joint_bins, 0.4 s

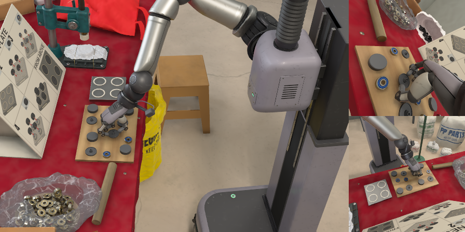R joints 119 19 33 104 54 28 -84, 536 -35 17, 0 0 -100, 97 26 0, 18, tips 14 18 91, 14 60 92, 5 37 54, -8 35 48. Torso joints 666. Base. Camera 586 1229 1322, -13 -71 -70, -99 14 4

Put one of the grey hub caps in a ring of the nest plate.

158 149 109 139 156 127 110 12 128 125 129 128 130 129 128 128 129 128 128 129 128 128 128 128
